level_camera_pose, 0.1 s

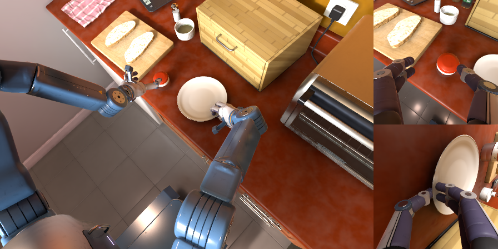R -8 808 348, -40 78 48, -50 -63 60, 0, tips 0 -9 146, 12 7 145, -12 7 145. L -272 734 479, 20 64 74, 96 0 -26, 82, tips 0 50 146, 12 -49 147, -12 -49 147. Camera 830, -14 92 35, 99 15 0
R498702337460578548450437560000t500500500i500500500m500500500 L432683370520564574596500474082t500500500i500500500m500500500

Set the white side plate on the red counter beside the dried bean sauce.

R498703337460578547450438560000t500498500i500502500m500502500 L432683370520564574596500474083i500499500
